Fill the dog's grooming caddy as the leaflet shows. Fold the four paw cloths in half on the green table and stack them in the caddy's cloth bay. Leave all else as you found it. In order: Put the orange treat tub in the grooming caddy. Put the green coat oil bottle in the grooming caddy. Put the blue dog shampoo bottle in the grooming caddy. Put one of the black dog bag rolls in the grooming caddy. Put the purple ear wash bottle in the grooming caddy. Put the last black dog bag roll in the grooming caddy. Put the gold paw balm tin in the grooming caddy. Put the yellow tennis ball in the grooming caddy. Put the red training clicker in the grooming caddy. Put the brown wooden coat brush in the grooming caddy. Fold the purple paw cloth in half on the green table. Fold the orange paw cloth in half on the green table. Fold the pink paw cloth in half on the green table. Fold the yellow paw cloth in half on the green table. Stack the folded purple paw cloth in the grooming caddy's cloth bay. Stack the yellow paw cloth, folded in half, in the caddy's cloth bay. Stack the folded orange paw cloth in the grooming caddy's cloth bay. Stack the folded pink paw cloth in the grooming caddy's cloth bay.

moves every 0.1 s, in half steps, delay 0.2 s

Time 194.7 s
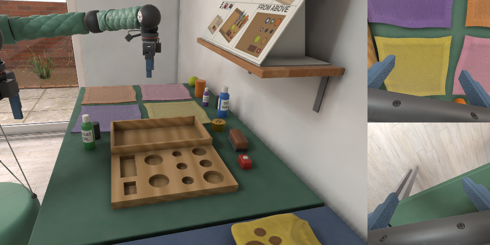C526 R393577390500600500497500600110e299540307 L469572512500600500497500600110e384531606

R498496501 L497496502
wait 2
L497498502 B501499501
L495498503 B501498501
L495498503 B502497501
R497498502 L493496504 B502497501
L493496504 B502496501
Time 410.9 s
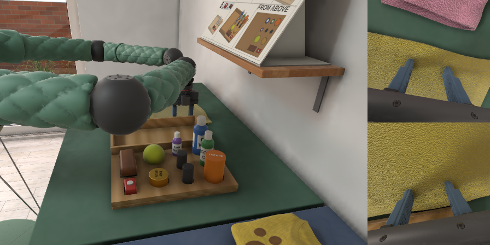C526 R504614484500600500597500526049e470546363 L492614527500600500597500526049e387567596

hold
R498504497500500500490 L499506498500500500490
R498504497500500500490 L499504498500500500490
R498504497500500500494 L497504499500500500495
hold
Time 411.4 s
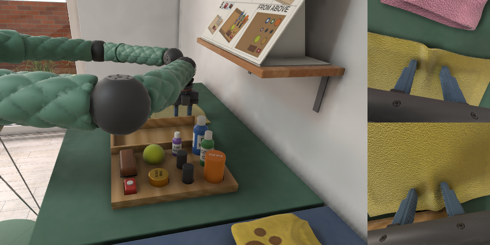C526 R504614485500600500597500526041e470546363 L492614527500600500597500526040e387567596

R498506497
hold
R498504497500500500490 L499506498501500502490
R498504497500500500490 L499506498501500502490
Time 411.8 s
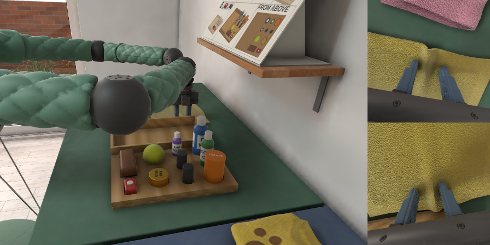C526 R504614484500600500597500526036e470546363 L492614527500600500597500526036e387567596

R498506497500500500496 L498504497502500499495
hold
hold
L497506499
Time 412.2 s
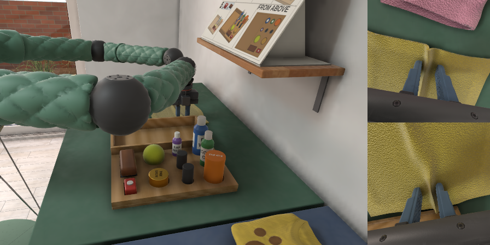C526 R504614484500600500597500526025e470546363 L492614527501600500597499526024e387567596

R498504497498500501490 L497506499501498502490
R498504497498500501490 L497504499501498502490
R498506497500500500495 L499504498500500500496
hold
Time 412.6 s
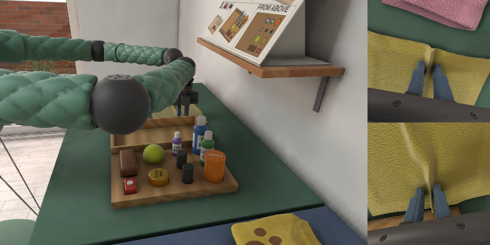C526 R504613484500600500597500526016e470546363 L492614527500600501596500527016e387567596

hold
L499506498
R496504498499500503493 L499506498500500500493
R496506498499500503493 L499504498500500500493
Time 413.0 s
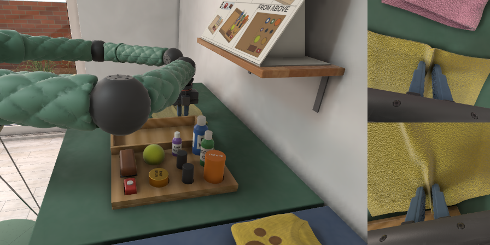C526 R504613484501600500597499526013e470546363 L492614527500600500596500526013e387567596

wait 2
R495506496
R495504496 L499506498500500500490
hold
R495506496 L499504498
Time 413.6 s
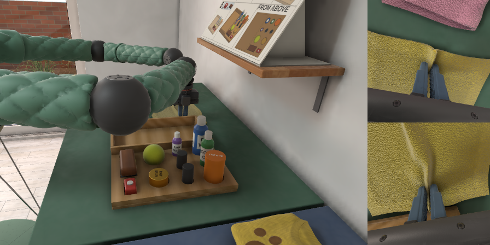C526 R504613485500600500597500526008e470546363 L492614527500600500596500526006e387567596

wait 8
L500506500
hold
hold
L499504498
hold
hold
L499506498
hold
L500504500
hold
hold
hold
L499506498
